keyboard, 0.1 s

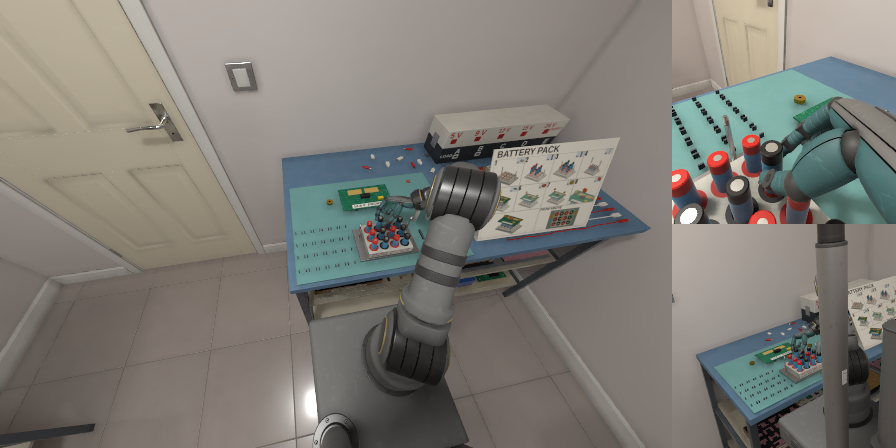R 144 566 447, -53 73 -43, -64 -1 76, 6, tips 13 26 104, 13 52 105, 5 37 55. Base. Camera 652, 0 80 61, 100 0 0

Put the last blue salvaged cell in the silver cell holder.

> a1 f2 i2 l3 x6
